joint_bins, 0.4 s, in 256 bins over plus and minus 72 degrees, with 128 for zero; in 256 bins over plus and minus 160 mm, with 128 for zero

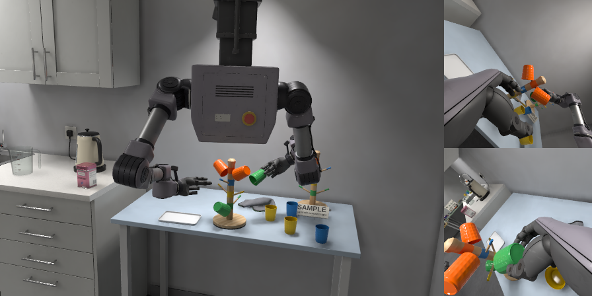R joints 16 15 92 71 -97 21, 455 -160 1033, -57 71 -41, 82 42 -39, 42, tips 15 17 124, 23 75 125, 5 75 125, -12 42 56, -28 40 51. L joints -54 15 134 101 -28 1, 217 100 1055, 24 -97 -3, -95 -24 21, 71, tips 15 -4 125, 24 -90 126, 5 -90 125, -11 -41 66, -27 -38 59. Torso joints 616. Base. Camera -1390 22 1568, 98 1 -22, 2 -100 3

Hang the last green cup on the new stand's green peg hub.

148 111 86 100 131 100 73 129 128 128 128 128 128 128 128 128 128 129 127 128 128 128 128 128 128 128 128 128 189 128 128 128 128 128 128 128 128 128 128 128 128 128 128 128 128 128 128 128
